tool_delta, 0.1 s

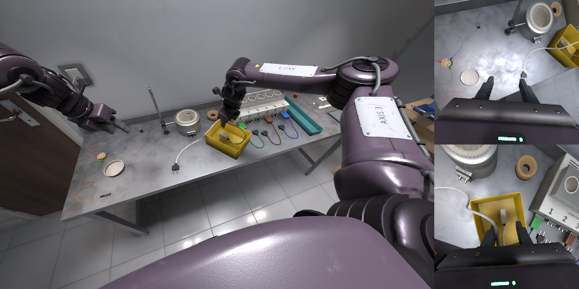R 46 486 531, -8 95 29, 63 -17 76, 40. L -354 376 366, 19 94 29, 98 -17 -7, 56. Camera 1453, 0 78 62, 100 0 0

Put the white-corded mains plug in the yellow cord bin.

R514486464501498505516 L500500500
